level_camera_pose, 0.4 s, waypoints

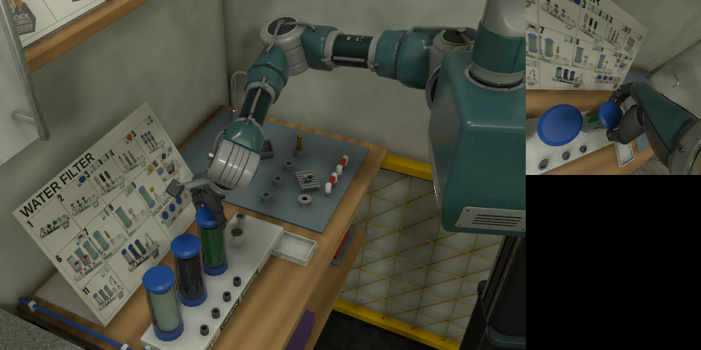R -120 779 815, 0 100 -1, -46 0 89, 52, tips 3 13 123, 25 81 125, 6 80 125, -10 43 56, -22 42 51. Base. Camera 962, -1 64 77, 100 2 0
R470695454500600499454500589052t500500500i500500500m500500500r500500500l500500500 B500500500

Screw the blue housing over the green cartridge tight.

R470690454500600499455501589072t509490501i499510500m500512499r500499504l500499503
